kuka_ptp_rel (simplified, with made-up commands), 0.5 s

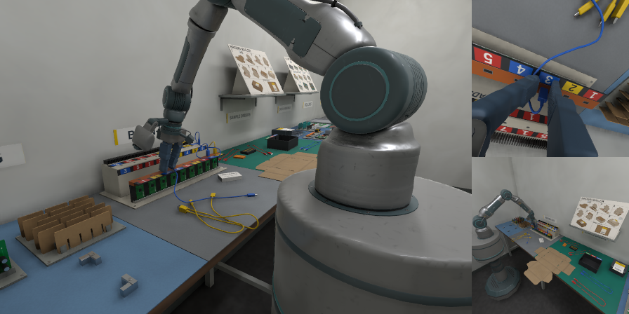R joints 13 49 93 18 28 -34, 672 -107 898, 23 10 -97, -12 99 7, 21. Torso joints 243. Base. Camera -19 468 1177, 54 -80 -27, -83 -56 0

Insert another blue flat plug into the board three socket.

PTP_REL {A1 0.00, A2 -0.41, A3 0.31, A4 0.03, A5 0.02, A6 -0.02}
GRIP(24.8)
